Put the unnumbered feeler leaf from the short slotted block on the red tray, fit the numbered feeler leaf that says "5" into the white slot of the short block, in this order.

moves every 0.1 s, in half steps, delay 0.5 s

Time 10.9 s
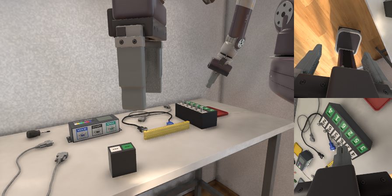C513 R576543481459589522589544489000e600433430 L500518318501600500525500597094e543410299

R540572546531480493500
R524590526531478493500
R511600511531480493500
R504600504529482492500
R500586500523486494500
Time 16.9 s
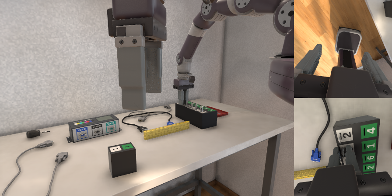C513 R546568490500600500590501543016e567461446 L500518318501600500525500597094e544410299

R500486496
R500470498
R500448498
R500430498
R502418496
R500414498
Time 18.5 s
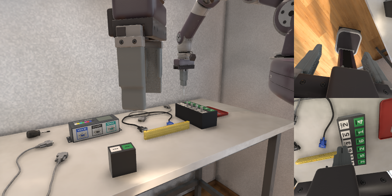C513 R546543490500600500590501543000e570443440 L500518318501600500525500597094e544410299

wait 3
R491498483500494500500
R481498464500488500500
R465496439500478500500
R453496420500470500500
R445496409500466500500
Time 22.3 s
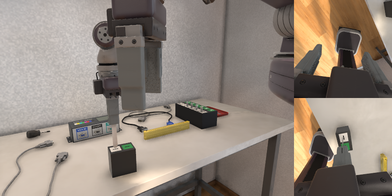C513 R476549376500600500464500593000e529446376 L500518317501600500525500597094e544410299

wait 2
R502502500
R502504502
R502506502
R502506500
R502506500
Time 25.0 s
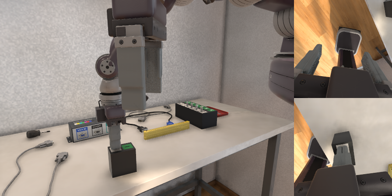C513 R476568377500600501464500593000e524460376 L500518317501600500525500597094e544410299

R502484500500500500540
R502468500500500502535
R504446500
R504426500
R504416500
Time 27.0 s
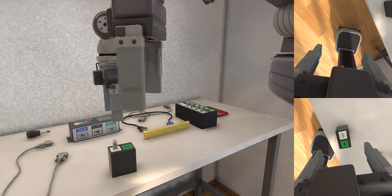C513 R476543377500600500463500593094e531443377 L500518317501600500525500597094e544410299

hold
hold
hold
hold
hold
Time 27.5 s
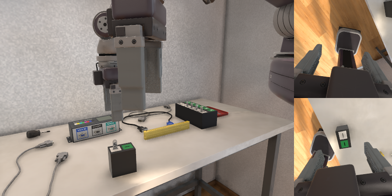C513 R476543377500600500463500593094e531443377 L500518317501600500525500597094e544410299

done
